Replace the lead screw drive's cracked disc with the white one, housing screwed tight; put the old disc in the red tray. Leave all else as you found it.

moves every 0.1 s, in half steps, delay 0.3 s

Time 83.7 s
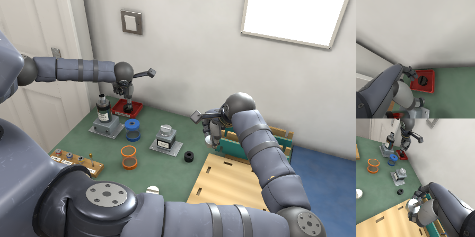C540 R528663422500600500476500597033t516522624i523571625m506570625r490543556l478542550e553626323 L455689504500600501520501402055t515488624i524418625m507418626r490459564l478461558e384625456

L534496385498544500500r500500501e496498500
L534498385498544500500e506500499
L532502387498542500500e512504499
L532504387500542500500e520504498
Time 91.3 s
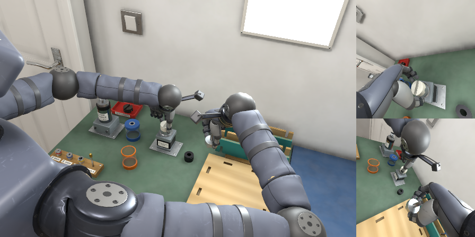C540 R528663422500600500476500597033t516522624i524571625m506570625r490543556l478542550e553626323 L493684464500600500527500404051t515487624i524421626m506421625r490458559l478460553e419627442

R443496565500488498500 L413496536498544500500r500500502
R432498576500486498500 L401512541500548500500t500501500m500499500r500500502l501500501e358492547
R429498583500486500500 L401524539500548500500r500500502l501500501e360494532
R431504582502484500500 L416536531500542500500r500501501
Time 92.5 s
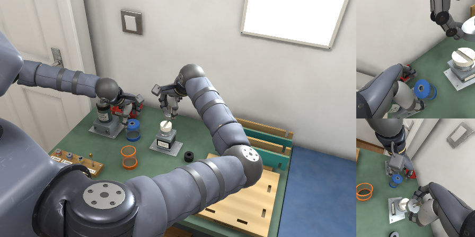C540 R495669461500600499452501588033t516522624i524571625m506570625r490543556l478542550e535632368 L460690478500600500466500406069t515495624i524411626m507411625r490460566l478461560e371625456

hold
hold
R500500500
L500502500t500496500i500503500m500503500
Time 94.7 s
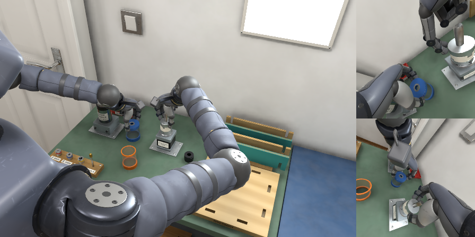C540 R492681465500600500447500585041t516518624i524574625m506574625r490543556l478542550e531637370 L460695477500600500466500406050t515487624i524422625m506422625r490460566l478461560e372628456

R502430498e510462505 L500456500t503462489r500500497
R511436485498504502500r500500502l500500502 L502428500t502468492i498517497m500518496r500500497l500500498e495464507
R525450468498508500500r500500502 L502408498500498500500t502474494i499513498m500514497r500500497l500500498e499448508
R545466446500512500500r500500502l500500502 L508402495500490500500t501481497i499509499m501510498l500500498
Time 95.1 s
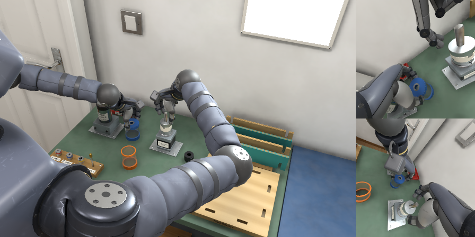C540 R493673465500600500447500585050t515514624i524579625m506579625r490541562l478539556e532634370 L460694477500600500466500406046t515483624i524423625m506422625r490460563l479461557e372628456

R562478428500514500500r500500502 L517406490500480500500t501486498i499506499m501508498r500499497l500499498
R569490418500516500500l501500502 L537408485500464500500t500490499i499505500m500506499l500499498
R571498413500516500500 L554414479500448502500t500492499i499503499m500505499
R573504413500516502500e539494398 L572420472500434502500t501489499i499504500r500499499l500499499e635460480
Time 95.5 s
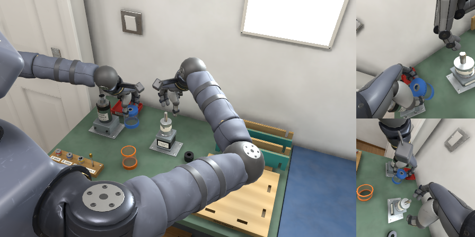C540 R498662458500600500452500588050t515514624i524579625m506579625r490541564l478539558e538629365 L460676477500600500469500405047t515485624i524423625m506422626r490460560l479461554e372619457

R573508415498516502500e531490399 L585428464500424500500t501483498i499507499m500508498e653448458
R565510422498516500500 L587446462500422500500t502476495i499511498m500511497r499499499e653436440
R558510431500514500500 L581466465500426502500m500512497r499499499e644436421
R544508448500510500500 L566484472502436500500e620468421
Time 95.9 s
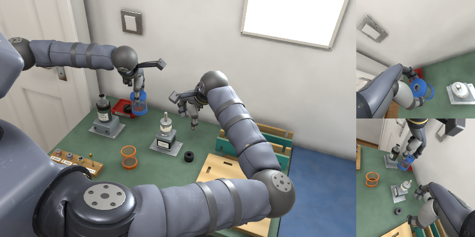C540 R515661438500600501465499594050t515514624i524579625m506579625r490541566l479539560e550628338 L474655472500600500513500401048t515486624i524422626m506422626r490459557l478459552e400607453

R529504465498508500500 L548504480502450500500t501479496m500511497r500499499l500499499e592506432
R513502483498506498500 L527534492500468500500t501480496i499510498e558528455
L510554499500482498500t501481497i499509499
L502556502m500510498
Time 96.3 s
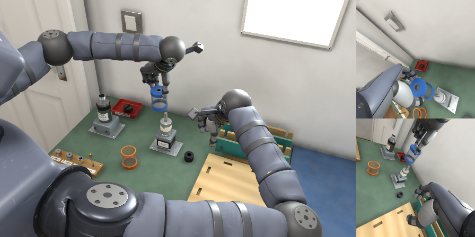C540 R526663425500600501473499596050t515514624i524579625m506579625r490541566l479539560e552627325 L489649465500600500557500418047t515485624i524423625m506422626r490458557l478459552e423600441

R498500502 L500546502
L500526498
L500508498
hold
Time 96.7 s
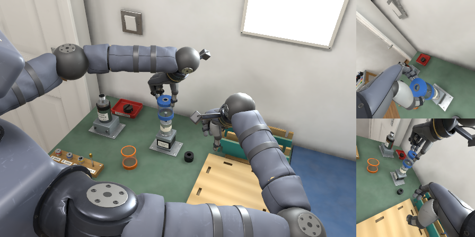C540 R528663423500600500476500597050t515514624i524579625m506579625r490541566l479539560e553626323 L493658464500600500570500428047t515485624i524423625m506423625r490457556l478458551e431606434

hold
hold
hold
L500514500500498502500t501482497i499508499m500509498
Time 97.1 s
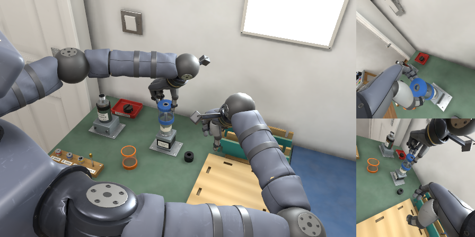C540 R528663422500600500476500597050t515514624i524579625m506579625r490541566l479539560e553626323 L493662464500600500569500428047t515485624i524423625m506422626r490457556l478458551e431608435

L500530502
L502536502498500502500
L500532502t501481497
L498534500
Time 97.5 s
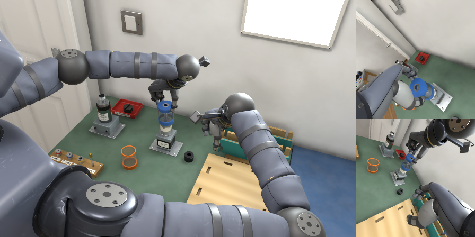C540 R528663422500600500476500597050t515514624i524579625m506579625r490541566l479539560e553626323 L493664464500600500570500429047t515485624i524423625m506422626r490457556l478458551e431609434

L498536500
L500532500
L500524498
L500514498
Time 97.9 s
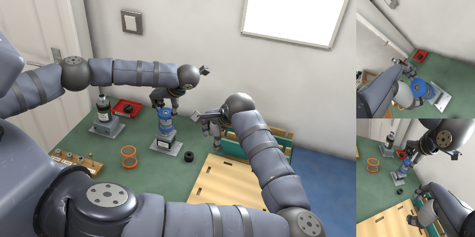C540 R528663423500600500476500597050t515514624i524579625m506579625r490541566l479539560e553626323 L493673465499600499570500429047t515485624i524423625m507422626r490457556l478458551e432615433

hold
hold
L500502500500518500500
L500502500500540500500
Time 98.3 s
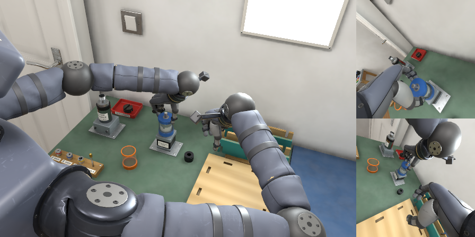C540 R528663422500600500476500597050t515514624i524579625m506579625r490541566l479539560e553626323 L493676464499600499570500429047t515485624i524423625m507422626r490457556l478458551e433617433

L500502500500570500500e438500554
L500502500500594500500e417508563
L500502500500610500500
L500502500500618500500
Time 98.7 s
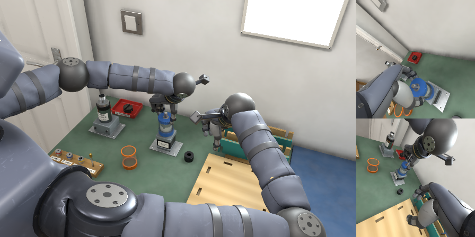C540 R528663422500600500476500597050t515514624i524579625m506579625r490541566l479539560e553626323 L493676464499600500554501416047t515485624i524423625m506422626r490457556l478458551e429616436

L500502498500620500500
L500502498500618500500
L498502498500610500500e420500527
L498502498498598500500
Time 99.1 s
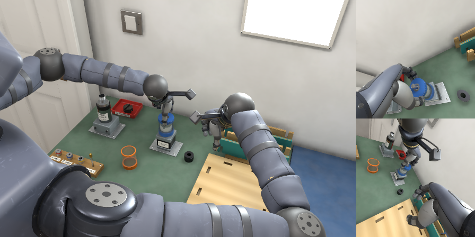C540 R528663422500600500476500597050t515514624i524579625m506579625r490541566l479539560e553626323 L493676464499600501474501403047t515485624i524423625m506422626r490457556l478458551e410616449

L498502498498588498500
L498502500500580498500
L498502500500574498500
L500502500498570500500
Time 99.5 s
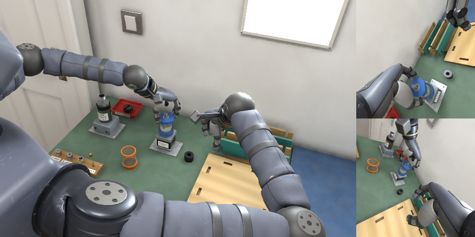C540 R528663423500600500476500597050t515514624i524579625m506579625r490541566l479539560e553626323 L493676464499600502413500450047t515485624i524423625m506422626r490457556l478458551e393616455

L500502500500570500500
L500502500500574500500
L500502500500576500500e541542482
L500502500500576500500e560544475
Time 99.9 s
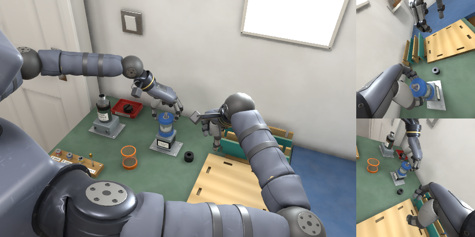C540 R528663422500600500476500597050t515514624i524579625m506579625r490541566l479539560e553626323 L493676464501600502400501510047t515485624i524423625m506422626r490457556l478458551e391621455

L498502500500578500500
L498502500500580502500
L500502500500562502500t500491499i499505499m500505499
L500502498500530500500t500501500i500501500m500501500
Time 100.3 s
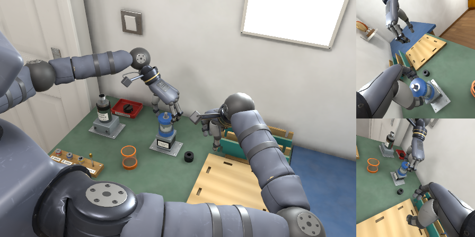C540 R528663423500600500476500597050t515514624i524579625m506579625r490541566l479539560e553626323 L492676464502600501417501556047t516485624i524423625m506422626r490457556l478458551e399627452

L498502498502504500500t500501500i500498500m500498500
L498502500502488502500t500501500i500496500m500496500
L500500502500466502500t500502500i500495500m500495500
L500500502500436502500t500503500i500495500m500496500r500501502l500501501
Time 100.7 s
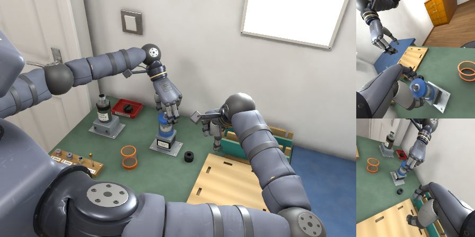C540 R528663422500600500476500597050t515514624i524579625m506579625r490541566l479539560e553626323 L493676464502600500442502581050t516488624i524423625m506423626r490457556l478458551e414626446

L500500500500416502500t500502500i500497500r500503503l501502505e407508534
L498498500500414500500r500502506l500501503
L498496500500420498500r500501504l501502505
L502498500500422498500r500500503l500500503
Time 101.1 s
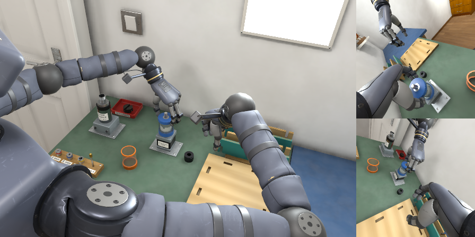C540 R528664423500600500476500597050t515514624i524579625m506579625r490541566l479539560e553626323 L493677464500600501413499549058t515490624i524417625m506417626r490459558l478459552e399628452

L502500500498420500500r500500502
L502500500498420500500r500500502l500500502
L500498500500420500500r500500502
L500500500500416500500r500500502
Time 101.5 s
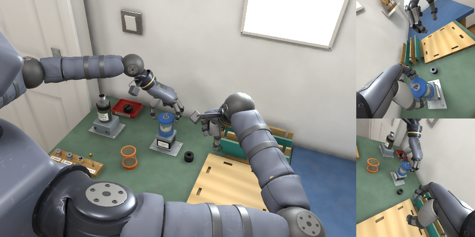C540 R528663423500600500476500597050t515514624i524579625m506579625r490541566l479539560e553626323 L492677464500600501400500491059t515490624i524417625m506417626r490460562l478460557e389625455

L502498500500408498500r500500502l501500501
L502500500500400500500
L500498502500390500500l501501501
L500498502500384500500
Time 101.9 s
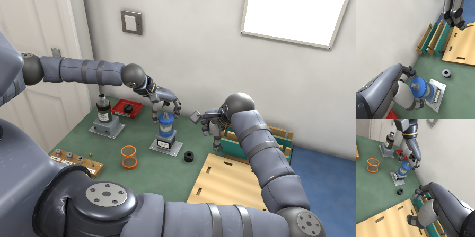C540 R528663423500600500476500597050t515514624i524579625m506579625r490541566l479539560e553626323 L492677464500600500419500441059t515490624i524417625m506417626r490460565l478460559e391624455

L500500500500382502500e600504453
L500502498500382502500e609496442
L500500498500384502500e607482434
L498500496498398502500t500495500i500505500m500505500e593474436
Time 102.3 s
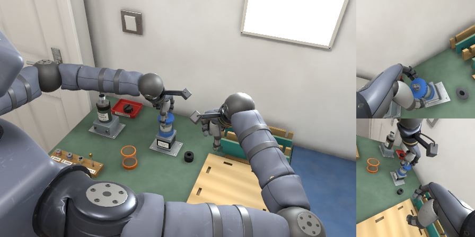C540 R528663423500600500476500597050t515514624i524579625m506579625r490541566l479539560e553626323 L493676464501600500488500401059t515490624i524417625m506417626r490460566l479461560e406626450

L498498498500432502500
L498498498500464500500t500495500i500505500m500506500
Lt500496500i499500500m500501500
L498500498500504500500i499502500m500503499
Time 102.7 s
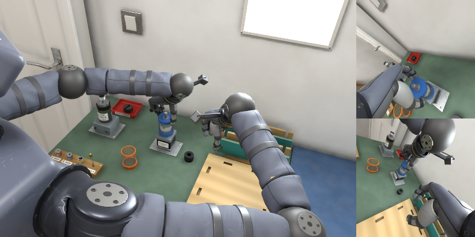C540 R528664422500600500476500597050t515514624i524579625m506579625r490541566l479539560e553626323 L493676464500600500562500422054t515488624i524419625m506419626r490460566l479461560e427623437

L500500498500524502500t501478496i499511499m499511497r500499498l500499498
L500500500500548500500t502462489i498520496m499519494r500500497l500500497
L498500502500580500500t503456485i498524495m499522493r500500497e431488558
L498500502498604500500t502462488i498521496m500520494r500500497l501500497
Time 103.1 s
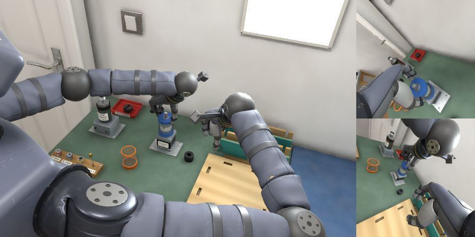C540 R528663423500600500476500597050t515514624i524579625m506579625r490541566l479539560e553626323 L493676464500600500564500423048t516485624i524421626m506421625r490460565l479461559e429623435

L498500500498614500500t501464489r500500497
L498500500500618500500t500470492i499516497m501516496r500500497l501499498e396484555
L498502500500620500500t499478495i499512498m500512497r500500497l500500498
L498500500500616500500t499484497i499509499m500509498l500500498
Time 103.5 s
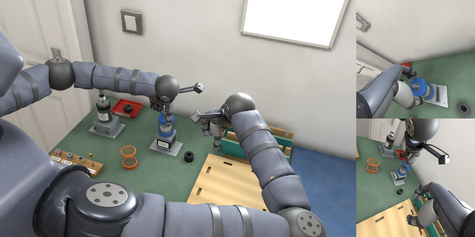C540 R528663422500600500476500597050t515514624i524579625m506579625r490541566l479539560e553626323 L493676464500600500509500400046t516483624i524422625m506422625r490460562l479461556e417621445

L498500500498602500500t498489498i499507499m500507498r500499497l500500498e431488520
L498502500498590498500t498492499i499505499m500506499l500499498e451484512
L498502500500582498500t498491499i499506499
L498500502500578498500t499485498i499509499m500509498r499498499l500499499
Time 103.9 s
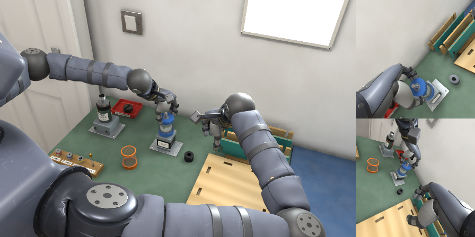C540 R528663423500600500476500597050t515514624i524579625m506579625r490541566l479539560e553627323 L493676464499600500430500429047t516484624i524422625m506422625r490460559l479460553e397619454

L498500502498574500500t501477495i499513498m500514496l500499500
L500500502498572500500t501472494i499515498m500516496
L500500502500574500500l500499500
L500500502500576500500t501473494m500514497
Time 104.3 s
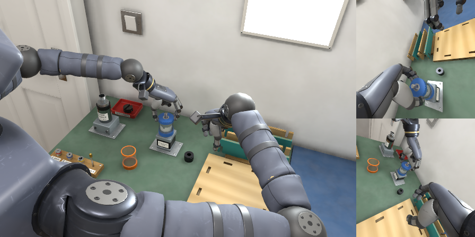C540 R528664422500600500476500597050t515514624i524579625m506579625r490541566l479539560e553625323 L493676464500600500402500482048t515484624i524422625m506422625r490458556l478459551e390618456

L500500502500576500500t501476495i498512498m500513497r500499499e556542479
L500500502500576500500t501479496i498510498m500512497
L500500502500576500500t500481497m500510498
L500500502500572500500t500482497i499509499
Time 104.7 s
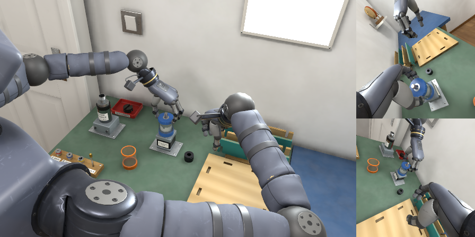C540 R528663422501600500476500597050t515514624i524579625m506579625r490541566l479539560e553625323 L493676464500600500407499537047t515484624i525423625m506422625r490458556l478458551e395623454

L500500500500548500500
L500500500500520500500t499481497
hold
hold
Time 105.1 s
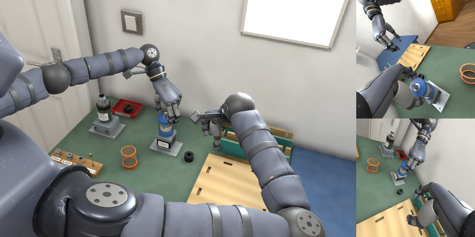C540 R528663423500600500476500597050t515514624i524579625m506579625r490541566l479539560e553626323 L493676464501600500439500579047t516485624i524423625m506422626r490457556l478458551e411626447

Lt500484498i499507499m500508498
L500500500500498502500t500494499i500503499m500503499
L500500502500490502500t500501500i500499500m500499500
L500500502500480500500t500502500i500498500m500498500
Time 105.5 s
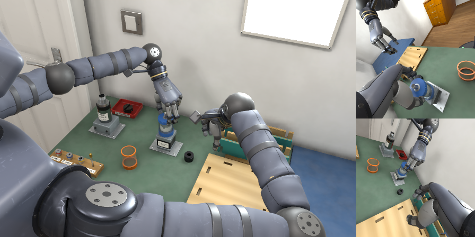C540 R528663423500600500476500597050t515514624i524579625m506579625r490541566l479539560e553626323 L492676464501600500442501582047t515485624i524423625m506422626r490457556l478458551e415625445

L500500502502454500500t500503500i500497500m500497500
L500500500500430500500t500503500i500496500m500496500e407514536
L498500500500418498500t500503500i499496500r500502504l501502502
L498500498500418498500i499498500r500501503l500501503
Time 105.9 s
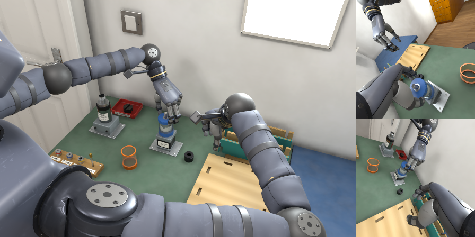C540 R528663422500600500476500597050t515514624i524579625m506579625r490541566l479539560e553626323 L493676464500600500433500574052t515487625i525420625m506420626r490457556l478458551e413626446

L500500498500420498500t500501500r500502507l501502505
L500500498500422500500l500501503
L500500498498424500500t500499500r500500504
L500498500498424498500r500500502l500500502
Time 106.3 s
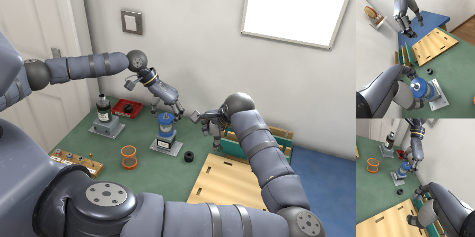C540 R528663423500600500476500597050t515514624i524579625m506579625r490541566l479539560e553626323 L493676464500600501401500516058t515490625i524417625m506417626r490459560l478460555e392627454

L500500500500420500500r500500502
L500498500500414500500
L502500500500408500500r500500501l501500501
L502500500500398500500l501500501
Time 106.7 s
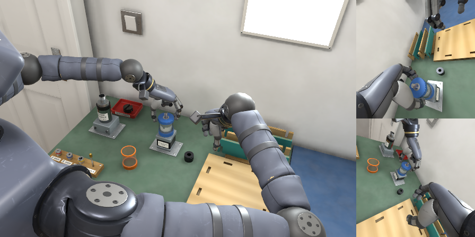C540 R528663423500600500476500597050t515514624i524579625m506579625r490541566l479539560e553626323 L492677464500600500406500467058t515490625i524417625m506417626r490459564l478460557e389623455

L502500500500388500500
L502500500500382500500l500500501e595504462
L500500500500382502500
L500500498500382504500e603492441
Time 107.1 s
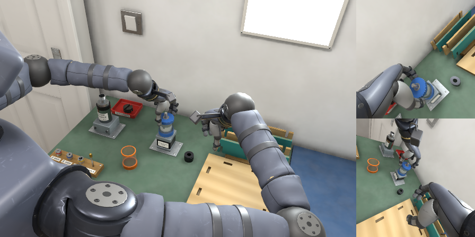C540 R528663423500600500476500597050t515514624i524579625m506579625r490541566l479539560e553626323 L493676464501600500461500408058t515490625i524417625m506417626r490459566l479460559e402625452

L498502498498384502500e605480435
L498498498500404502500t500495500i500505500m500505500
L498498496500440502500
L498500496500470502500i500505500m500506500
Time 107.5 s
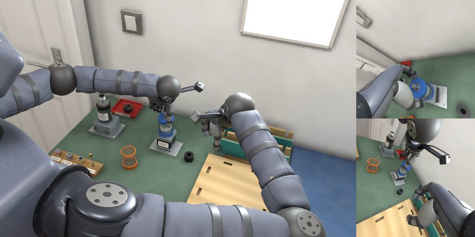C540 R528664423500600500476500597050t515514624i524579625m506579625r490541566l479539560e553627323 L493677465501600500546500411058t515490625i524417625m506417626r490459566l478460559e423623440

Lt500501500i500499500m500501500
L500500500498508500500t501484498i499508499m500508498r500500499l501500499
L500500500498528500500t503466491i498516497m499516495r500500497l501500497
L500500500500554500500t504454484i498524495m499523492
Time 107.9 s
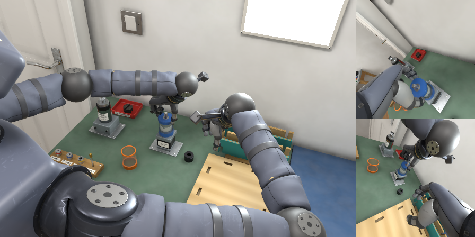C540 R528663423500600500476500597050t515514624i524579625m506579625r490541566l479539560e553626323 L493676464500600501570501429051t515486625i524420625m506421626r490459566l478460559e431623434

L498500500500586500500t503458486i498522496m500521493r500500497l501500497e425488561
L498500502500608498500t502462488r500500497
L498500502500616498500t502467491i498518497m500518495l500500498
L498500500500618500500t501474494i499514498m500514497r500500497l500500498e402488551
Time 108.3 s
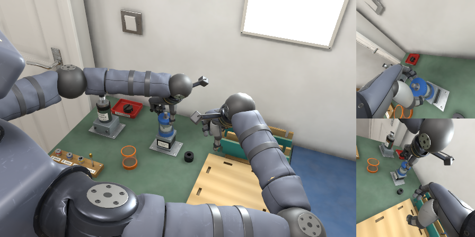C540 R528663422500600500476500597050t515514624i524579625m506579625r490541566l479539560e553627323 L493676464500600500545500411046t516483624i524421625m505422625r490459563l479460557e426623438

L500502500500618502500t500482497i499510499m500510498l500500498
L500502500498612500500t499487498i499507499m500508498r500499497l500499498e416492529
L498500500498600498500t499490499i499506500m500506499l500499498e438482522
L498500500500590498500t498492499i499505500m500505499r500499498
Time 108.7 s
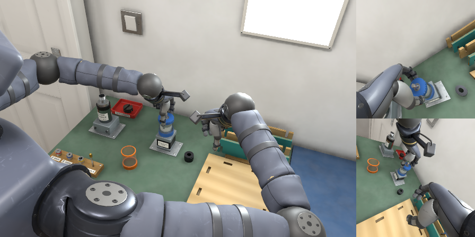C540 R528663423500600500476500597050t515514624i524579625m506579625r490541566l479539560e553626323 L493676464499600500461500408047t516484625i524422625m506422626r490460560l479460554e405620451

L500500500500582500500t499487498i499508499m500508498r500499499l500499499
L500500500498576500500t500480496i499512498m500512497
L498500502498572498500t501474494i499514497m500514496r499498499
L500500502498572498500t501474494i499514498m500514496
